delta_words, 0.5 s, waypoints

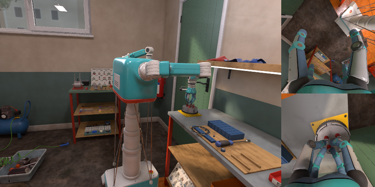R 432 368 1228, 0 100 0, 71 1 70, 16, tips 0 -15 124, 15 0 124, 0 15 123, -15 0 123. L 89 152 1602, 0 100 0, 36 0 -93, 126, tips 0 73 123, 73 0 123, 0 -73 123, -73 0 123. Base. Camera 482, 1 24 97, 100 -3 0

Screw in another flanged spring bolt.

R left 3 down 12 near 3 ccw 30 open 1t500500500i500500500m500500500r500500500 L right 0 B500500500
